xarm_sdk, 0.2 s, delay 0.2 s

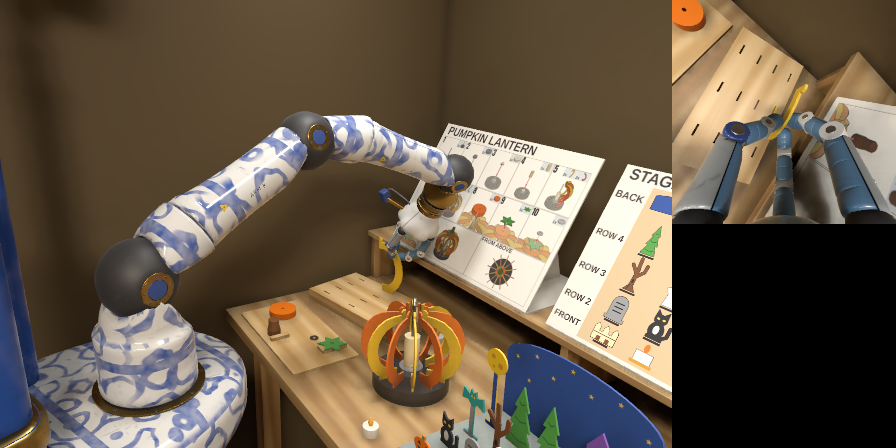R 677 -17 133, 11 56 -82, 98 -18 1, 7, tips 0 -10 147, 10 6 147, -11 7 147. Base. Camera -342 -685 616, 73 60 -33, 64 -77 1
arm.set_servo_cartesian([676.9, -17.3, 133.4, 179.5, -35.0, 79.9])
arm.set_gripper_position(44)
arm.move_thumb(0.0, -10.3, 147.4)
arm.move_index(10.4, 6.3, 147.2)
arm.move_middle(-10.8, 6.6, 146.8)
base.move(0.0, 0.0, 0.0)

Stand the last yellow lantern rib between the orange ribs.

arm.set_servo_cartesian([676.9, -17.7, 133.4, 179.5, -35.0, 79.9])
arm.set_gripper_position(0)
arm.move_thumb(0.0, -6.3, 145.5)
arm.move_index(5.9, 3.4, 145.2)
arm.move_middle(-3.8, 2.1, 145.0)
base.move(0.1, 0.2, 0.0)
